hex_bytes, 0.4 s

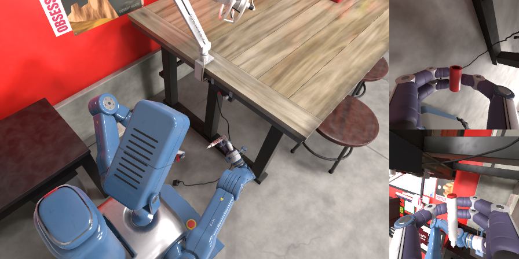R 173 1086 737, -55 -37 75, -5 91 41, 11, tips 0 -17 131, 12 11 130, -12 10 130. L -50 1300 723, 51 86 8, 86 -51 3, 14, tips 0 18 129, 12 -14 130, -12 -14 130. Camera 1491, 3 81 58, 100 -3 0

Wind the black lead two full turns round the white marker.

800800800800800800FFF8008008008008008008008008007FB8557F77EC7B0854FED800800800800800800800800800
